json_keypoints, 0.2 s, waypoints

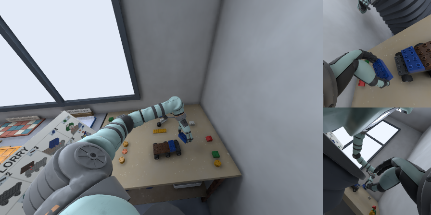R 198 -102 157, 29 82 -50, 17 47 87, 35, tips 13 16 104, 18 63 106, 4 64 105. L 467 227 83, 1 0 -100, 27 96 0, 58, tips 13 -4 104, 20 -75 105, 6 -76 105. Base. Head 40 35. Camera 104 57 622, 58 53 -63, 64 -77 -6
{"right": {"points": [163.6, -199.8, 216.6, 193.6, -114.8, 132.7, 202.8, -88.8, 180.3], "thumb": [12.6, 15.7, 104.4], "index": [17.7, 62.9, 105.6], "middle": [3.7, 63.6, 105.1]}, "left": {"points": [466.7, 226.2, 202.9, 477.9, 264.4, 83.0, 456.7, 188.9, 82.7], "thumb": [13.3, -4.4, 104.4], "index": [20.3, -75.3, 105.0], "middle": [6.0, -75.6, 104.9]}, "base": [0.0, 0.0, 0.000], "head": [0.698, 0.612]}

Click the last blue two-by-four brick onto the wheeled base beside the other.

{"right": {"points": [163.6, -199.7, 216.7, 193.6, -114.8, 132.8, 202.8, -88.8, 180.3], "thumb": [12.7, 15.4, 104.5], "index": [17.6, 63.1, 105.6]}, "left": {"points": [440.7, 235.1, 204.1, 457.3, 262.8, 84.2, 425.3, 207.9, 83.9], "thumb": [14.1, -23.2, 103.3], "index": [19.9, -65.4, 105.0], "middle": [5.6, -66.8, 104.0]}}
